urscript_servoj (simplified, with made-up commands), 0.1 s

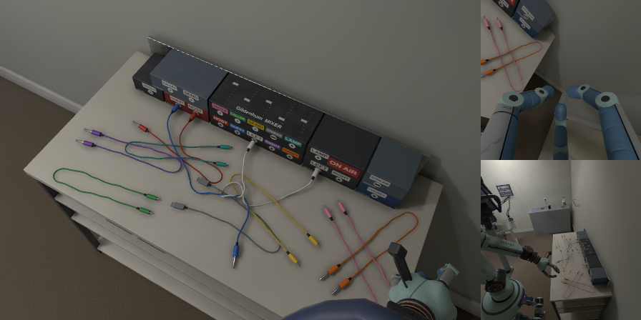R joints -21 -17 143 92 -32 -7, 394 17 335, 72 -26 -64, 2 -92 39, 24, tips 0 -20 146, 17 10 147, -17 10 147. Torso joints 234. Base. Camera 64 225 1046, 46 24 -86, 49 -87 2
servoj([-0.3601, -0.2897, 2.4872, 1.6005, -0.5580, -0.1207])
rq_move(213)
set_thumb([0.000, -0.020, 0.146])
set_index([0.017, 0.010, 0.147])
set_middle([-0.017, 0.010, 0.147])
set_torso([0.234])
set_base([0.000, 0.000, 0.0000])

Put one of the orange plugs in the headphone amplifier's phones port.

servoj([-0.3555, -0.2902, 2.4875, 1.5931, -0.5482, -0.1224])
set_thumb([0.000, -0.019, 0.146])
set_middle([-0.018, 0.010, 0.147])
